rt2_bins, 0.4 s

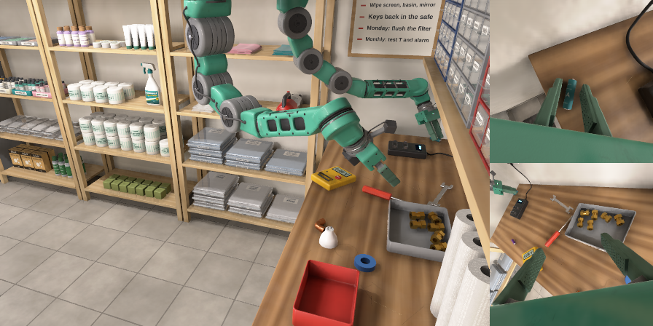R 565 -201 1109, 24 68 -69, 83 -51 -22, 104. L 531 606 910, 56 -19 -81, -32 -95 0, 32. Base. Camera 846 -1067 1545, -59 68 -44, 76 64 -2

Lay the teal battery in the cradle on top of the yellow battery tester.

0 128 128 128 128 128 128 0 128 128 128 129 127 128 255 128 128 128
